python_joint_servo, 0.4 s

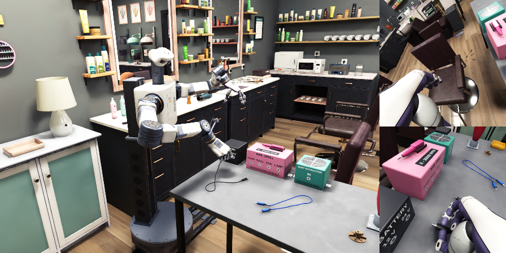R joints 80 67 -97 130 44 -60 109, 484 -200 73, 5 45 -89, 91 -39 -14, 1, tips 16 35 106, 19 55 109, 6 45 63, -10 43 56, -22 42 51. L joints 85 53 -56 126 69 -102 63, 485 200 282, 0 0 -100, -100 0 0, 96, tips 15 12 123, 21 -106 124, 4 -106 125, -13 -107 122, -28 -104 102. Torso joints 663. Camera 663 -1484 693, -26 91 -32, 96 26 -3
right.servo_j([1.401, 1.175, -1.695, 2.264, 0.760, -1.050, 1.906])
right.gripper.move(0.001)
right.move_thumb(0.016, 0.035, 0.106)
right.move_index(0.019, 0.055, 0.109)
right.move_middle(0.006, 0.045, 0.063)
right.move_ring(-0.010, 0.043, 0.056)
right.move_little(-0.022, 0.042, 0.051)
left.servo_j([1.479, 0.926, -0.983, 2.191, 1.204, -1.778, 1.099])
left.gripper.move(0.096)
left.move_thumb(0.015, 0.012, 0.123)
left.move_index(0.021, -0.106, 0.124)
left.move_middle(0.004, -0.106, 0.125)
left.move_ring(-0.013, -0.107, 0.122)
left.move_little(-0.028, -0.104, 0.102)
torso.move(0.663)

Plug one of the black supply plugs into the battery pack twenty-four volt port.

right.servo_j([1.367, 1.076, -1.747, 2.184, 0.712, -1.043, 1.954])
right.gripper.move(0.000)
right.move_thumb(0.015, 0.041, 0.102)
right.move_index(0.020, 0.047, 0.104)
right.move_ring(-0.010, 0.044, 0.056)
right.move_little(-0.021, 0.042, 0.051)
left.servo_j([1.479, 0.926, -0.982, 2.191, 1.205, -1.778, 1.099])
